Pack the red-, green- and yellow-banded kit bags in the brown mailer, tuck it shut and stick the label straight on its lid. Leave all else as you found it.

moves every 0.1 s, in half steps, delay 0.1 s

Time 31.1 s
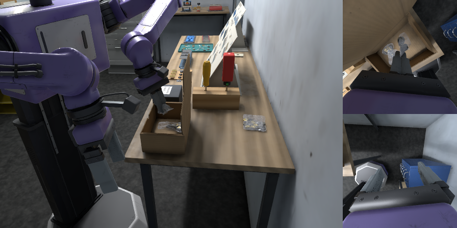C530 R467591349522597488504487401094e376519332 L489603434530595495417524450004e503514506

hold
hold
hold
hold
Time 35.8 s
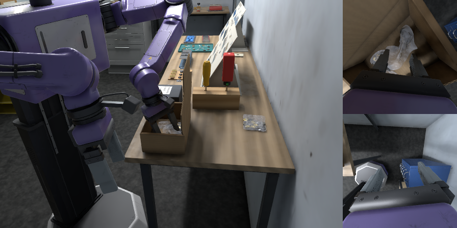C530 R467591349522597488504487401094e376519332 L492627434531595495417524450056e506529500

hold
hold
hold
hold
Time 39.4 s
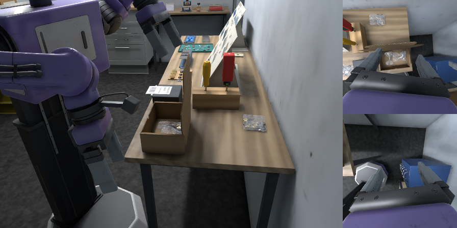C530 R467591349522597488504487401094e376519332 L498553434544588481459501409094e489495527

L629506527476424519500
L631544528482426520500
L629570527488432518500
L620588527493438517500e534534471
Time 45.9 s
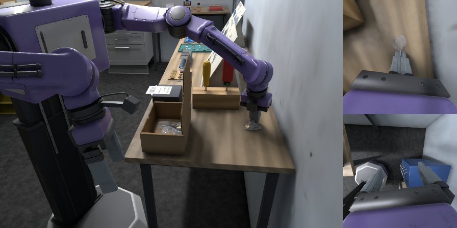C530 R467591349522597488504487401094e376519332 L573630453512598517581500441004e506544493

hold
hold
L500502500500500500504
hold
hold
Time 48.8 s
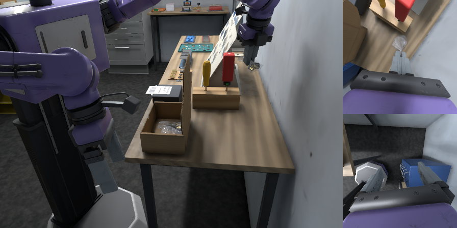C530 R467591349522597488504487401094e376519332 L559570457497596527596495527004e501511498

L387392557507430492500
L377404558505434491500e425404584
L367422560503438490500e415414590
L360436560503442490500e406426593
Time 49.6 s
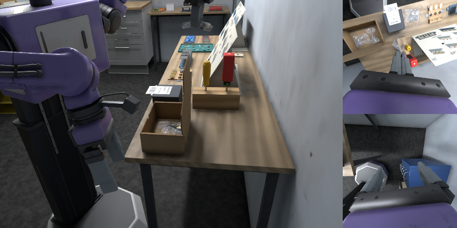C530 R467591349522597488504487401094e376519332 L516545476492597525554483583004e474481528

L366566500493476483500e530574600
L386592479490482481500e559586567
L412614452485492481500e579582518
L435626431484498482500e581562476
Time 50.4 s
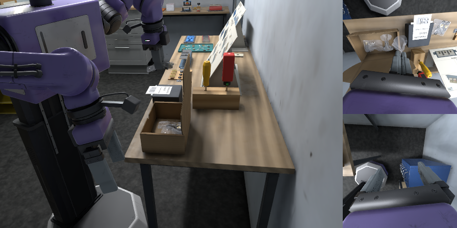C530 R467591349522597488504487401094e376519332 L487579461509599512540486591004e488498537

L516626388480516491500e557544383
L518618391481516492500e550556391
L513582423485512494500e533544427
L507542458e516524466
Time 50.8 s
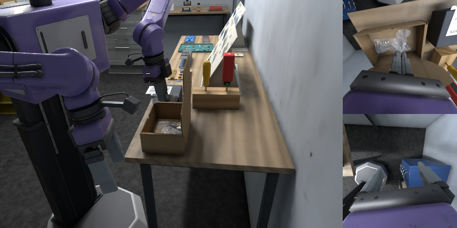C530 R467591349522597488504487401094e376519332 L489598445514599502546491588004e498504516

Le506508494
hold
hold
hold
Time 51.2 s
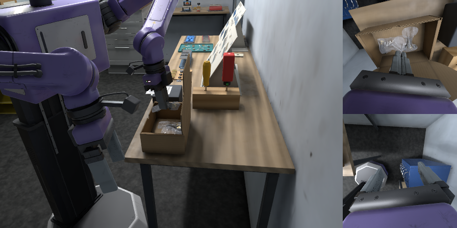C530 R467591349522597488504487401094e376519332 L490603440516599498549494587004e500507511

hold
hold
hold
L502534501
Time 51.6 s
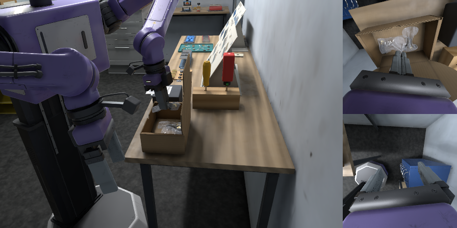C530 R467591349522597488504487401094e376519332 L490603440516599498549494587004e500507511

L506570501
L509598500e522550464
L510598499e523556467
L507586499
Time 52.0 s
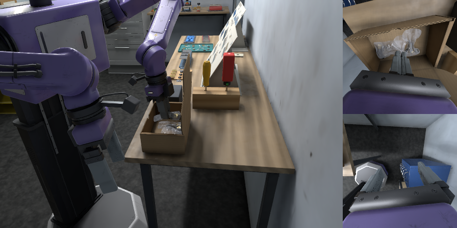C530 R467591349522597488504487401094e376519332 L491615440516599498549494587004e502511507

L504570500497500501540
L502544501498500499540
L503520499498500499531
hold
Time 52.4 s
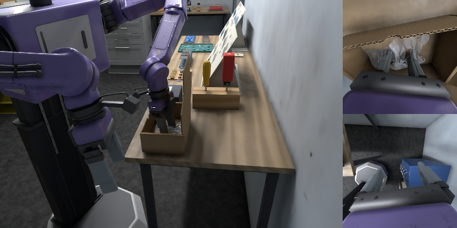C530 R467591349522597488504487401094e376519332 L492626440516599498548494587056e504519503

hold
hold
hold
hold
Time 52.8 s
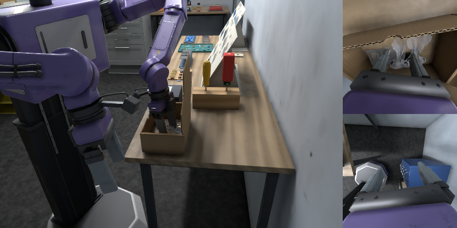C530 R467591349522597488504487401094e376519332 L492626439516599497549494587056e504519503

L499498502
hold
hold
hold
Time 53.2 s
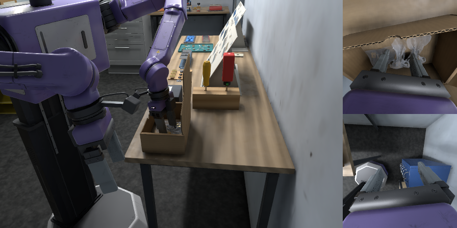C530 R467591349522597488504487401094e376519332 L492626440516599497549495587056e504519503

hold
hold
hold
hold
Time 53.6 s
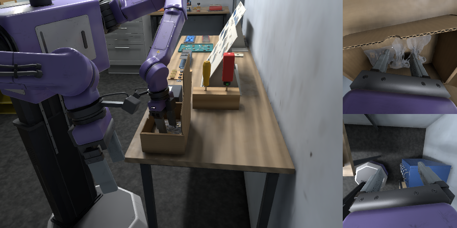C530 R467591349522597488504487401094e376519332 L492626440516599497549495587056e504519503

hold
hold
hold
hold
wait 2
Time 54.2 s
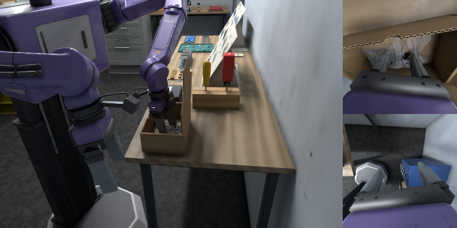C530 R467591349522597488504487401094e376519332 L492626440516599497549495587056e504519503

hold
hold
hold
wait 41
R545496504502490513493 L495458502e493476517
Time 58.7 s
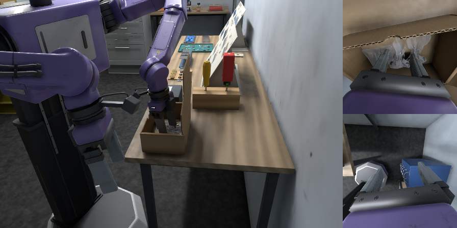C530 R467591349522597488504487401094e376519332 L492626440516599497549495587056e504519503

R595492510504478523500 L488416500499500502493e486454534
R638490514512462520493 L485384494490500506500e481444560
R650490518520452509500 L483384489479498514493e482458583
R644490512532444492493 L479386472458498523500e488492619
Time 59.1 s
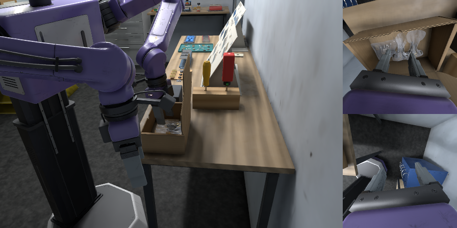C530 R482590350512599495519492402080e393515336 L490612439514599494549498587044e503513508

R632488508537438479500 L471386457440500531500e489526642
R615488501539438466493 L470382450425500537500e485554653
R600486500538438459500 L474378452420502538500e476570644
R583486498539442453493 L477372458418500537500e468576630
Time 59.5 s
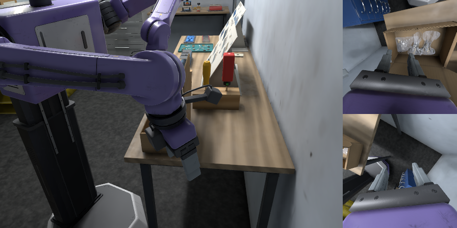C530 R505588352520595522553508415066e410522340 L485593432497592461545537581044e500514530

R567484498538444450500 L482366463416500536500
R555484496538448448493 L485362469418496537500
R541484495534454450500 L492358477419492540500
R527490496525468463493 L506358485422486542500
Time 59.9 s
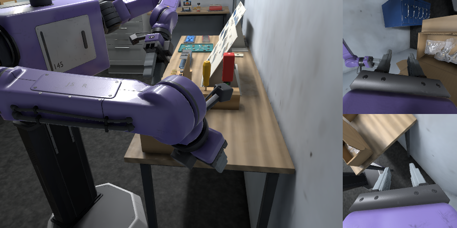C530 R515586352532582548577507437052e416533341 L482573427481565427534574558044e494527550

L522362494425478546500
R504498500 L541372500431470547500
L558386506440462552500
L578410508453454552500
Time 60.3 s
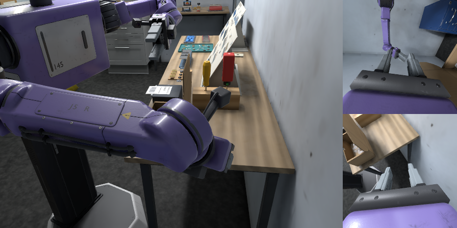C530 R519585352536570561586500449045e419539343 L486546425481517403503599517044e487536561

L593430509466450554500
L609456509478444557500
L620476513491440559500
L627500517504436559500
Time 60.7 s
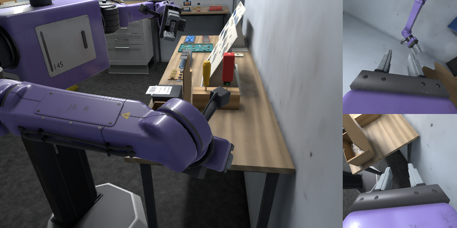C530 R519585352536571561586500449045e419539343 L501535427509496401470595493044e484541564

L630522521518438560500
L624548524531442560500e522476476
L615564526543448560500
L601578532552456560500
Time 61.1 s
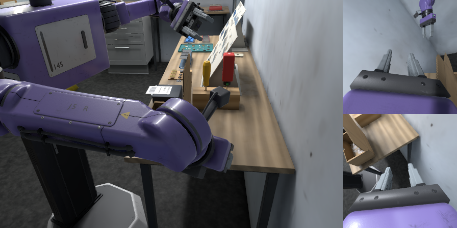C530 R519585352536571561586500449045e419539343 L523539430542515411442580486044e486537562

L590582535556464560500
L574584540560472562500
L561582542559482564500
L547576544558490566500
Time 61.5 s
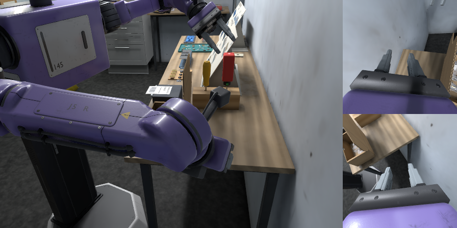C530 R519585352536571561586500449045e419539343 L539553436545558432419558495044e492531555

L538570543556498569500e540472426
L529560543550506571500
L521552541545512572500
L512532529529510555500
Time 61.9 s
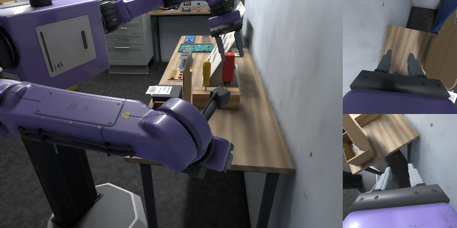C530 R519585352536571561586500449045e419539343 L545564443520587454403525506044e498526543

L505514516
hold
L498498504502500501500
L499498502
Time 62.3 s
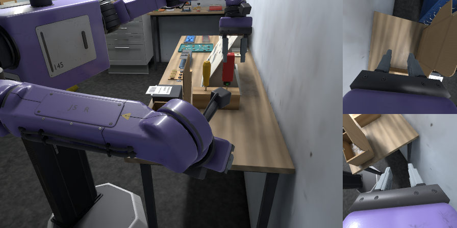C530 R519585352536571561586500449045e419539343 L547568446496594466401500512044e502524534

hold
hold
hold
B498500501
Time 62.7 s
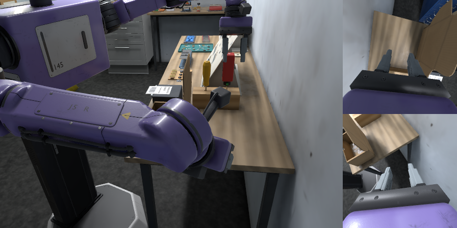C530 R519585352536571561586500449045e419539343 L547568446495594466401500512044e502524534

B488500507
B473500516
B457499528
R491490509 L490492510 B446498536
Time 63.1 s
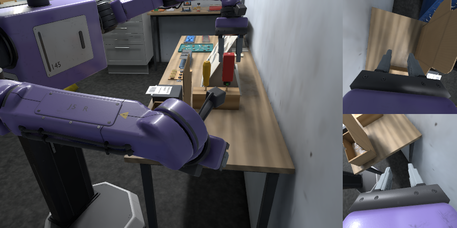C530 R516586356535570562587501450045e416539345 L542569452496594467401499510044e497524537

R492490511 B440497539
B439498537
B444498534
B454498527
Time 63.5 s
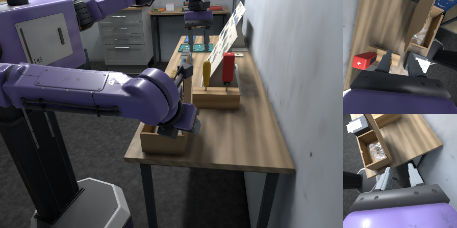C530 R504584383529571565592500460045e408539359 L519568480500594466400500500044e468524558

R503504495 B468499520
R504502497 B484499508
R505504496 L506504497
hold
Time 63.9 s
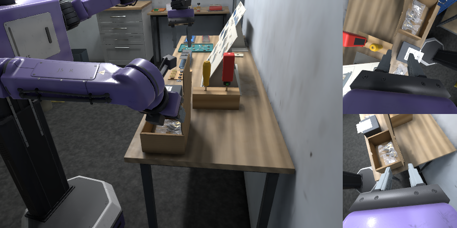C530 R497584393526571566593499464045e401539367 L508567492502594466400500495044e449524570

hold
hold
hold
hold
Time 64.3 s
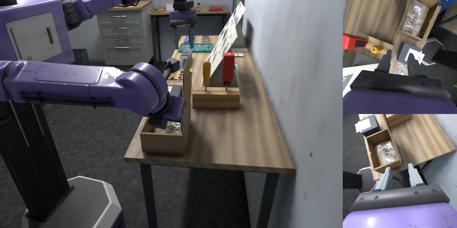C530 R498585392525571566593500464045e401539366 L509568490501594466400500495044e450524569

hold
hold
L508524473 B500500500
L513548448
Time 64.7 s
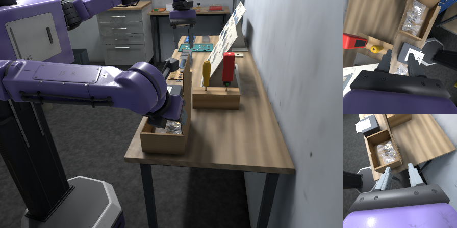C530 R498585392525571566593500464045e401539366 L509568490501594466400500495044e450524569

L520568426
L523570424
L516550445
hold
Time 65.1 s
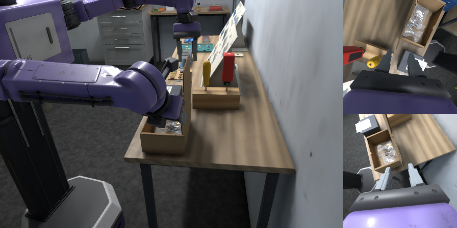C530 R498585392525571566593500464045e401539366 L512579478501594466400499495044e455527561

hold
L499500502
hold
R502504501 L501506498
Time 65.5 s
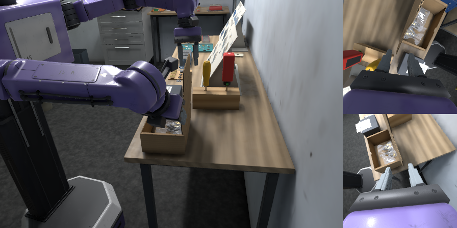C530 R498584392525571566593500464045e401539366 L513580477501594466400500495044e456528558

R509518516 L503524490
R516536534 L502546483
R522548548 L503564477
R522554551 L503570477
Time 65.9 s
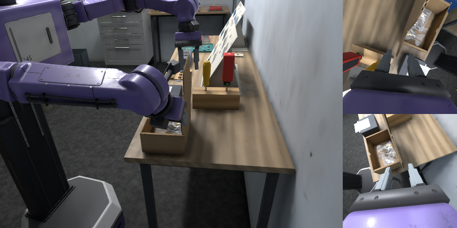C530 R499588396525571566593500464045e402540368 L513585475501594466400500495044e457529557

R515546544 L498562478
R505538537 L492548485
R499520522 L490528490
hold
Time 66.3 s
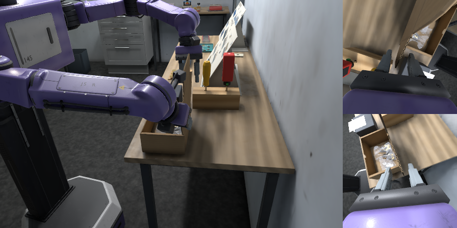C530 R502596403525571566593500464045e405544371 L513596471501594466400499495044e458534554

R498500504
R500500500500500500493 L500500500500500500493
hold
R500500500500500500493 L500500500500500500493
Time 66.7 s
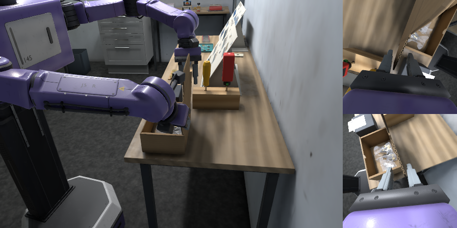C530 R502597404525571566593500464038e405545371 L512597471502594466400500495037e458535554

hold
R498498499500500500493 L499500502500500500493
hold
R500498500500500500493 L500500500500500500493
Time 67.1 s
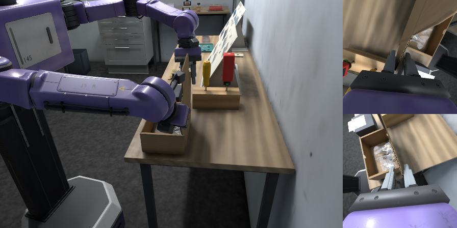C530 R502597404525571566593500464024e405545371 L512597471502594466400500495026e458535554

L500498500
R499500502500500500493 L500498500500500500493
hold
R500500500500500500497 L500500500500500500496
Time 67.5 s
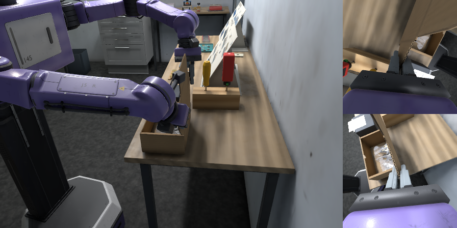C530 R502597404525571566593500464010e405545371 L512597471501594466400500495012e458535554

R500500500
R501500498500500500497 L499500502500500500497
hold
hold
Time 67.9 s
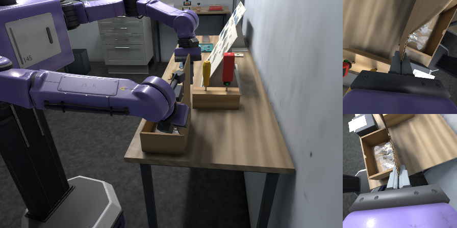C530 R502597404525571566593500464006e405545371 L512597471502594466400500495007e458535554

L500500500
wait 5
R496500500498516499500 L496500500500482500500
R492502502498534499500 L489500499500466500500
R485500506498546499500 L485500499500454500500
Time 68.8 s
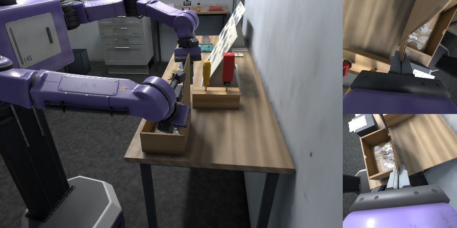C530 R502597404525571566593501464006e405544370 L512597471502594466400500495007e458535554

R485500508500548500500 L484500496500452500500
R486500508500548500500 L485500494500452500500
R487500511500548500500 L485500494501452503500
R489500512498548499500 L485500494501452503500
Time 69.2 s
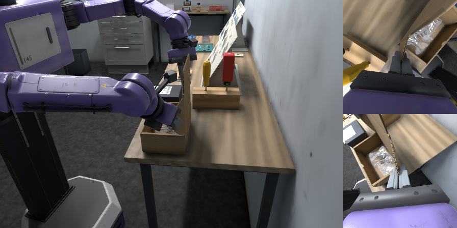C530 R499597405543571556579501439006e394542361 L510597470512594468406501467007e457533557

R488500514498548499500 L483500493500452500500
R488502514499548497500 L484500491499452497500
R488502514502548496500 L485502490499452497500
R490502515502548496500 L485502490497452496500
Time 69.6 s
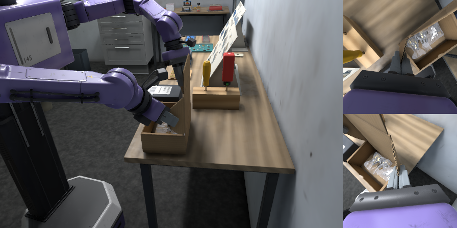C530 R497597407558571541559499419006e390535357 L507597469521594472419501441007e456532558

R489504517502546496500 L485502490497454496500
R489504517501546494500e507484508 L486502488498454495500
R490504518502546492500 L486502488497454494500
R491506516503548490500 L485504485495454493500
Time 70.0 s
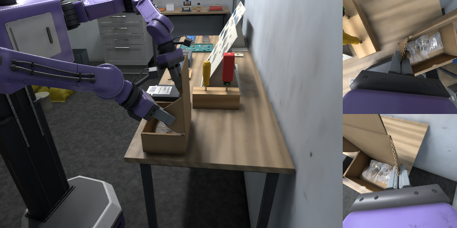C530 R495597410569568524534498406006e390526359 L504597468531592478439502421007e457530556

R494506515503548490500 L485504485495454493500e507504479
R494508515503546486500 L485506485494454490500e508504473
R493508517502546483500 L485508485492456486500
R490512515502540476500 L484512487489462478500
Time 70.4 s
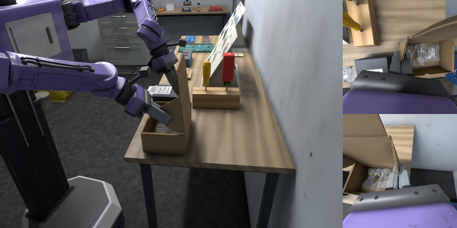C530 R494598413577563504507498400006e392531360 L502598465542590486463502407007e458530552

R489516512503534470500 L483514489488468473500
R485520510500526462500 L481518494490476465500
R485522508498518458500 L479522497490484460500
R484526505497510455500 L481526501490492456500
